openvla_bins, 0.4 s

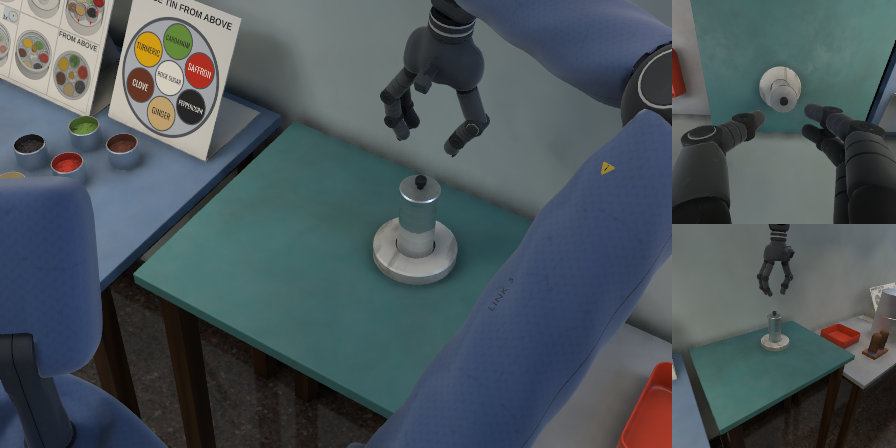R 136 -132 1384, -7 67 74, -85 -43 31, 50, tips 0 -37 177, 15 36 178, -15 36 178. Base. Camera 1150, 1 -70 -71

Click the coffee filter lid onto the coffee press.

done
